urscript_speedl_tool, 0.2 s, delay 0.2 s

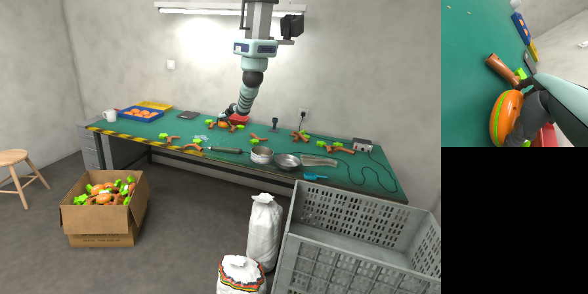R 58 753 2033, 14 91 38, -88 -6 46, 69, tips 7 -15 121, 25 94 126, 5 46 63, -12 43 55, -28 40 50. Base. Camera 1544, 2 44 90, 100 -5 0

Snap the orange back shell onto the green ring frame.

speedl(in_tool([0.000, 0.000, 0.000, 0.00, 0.00, 0.00]), a=5)
rq_move(54)
set_thumb([-0.002, -0.004, -0.004])
set_index([0.000, 0.007, 0.000])
set_middle([0.000, 0.000, 0.000])
set_ring([0.000, 0.000, 0.000])
set_little([0.000, 0.000, 0.000])
set_base([0.000, 0.000, 0.00])
